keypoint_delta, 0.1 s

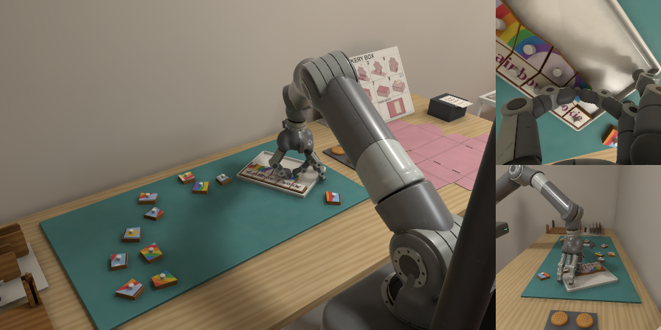R 146 765 1245, -1 100 7, 98 0 22, 5, tips 0 -17 158, 30 95 176, 0 11 160, -30 95 176. Base. Camera 806, 0 51 86, 100 0 0

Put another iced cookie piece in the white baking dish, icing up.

R498500500509501501500500499t500499500i500500500m500501500r500500500 B500500500
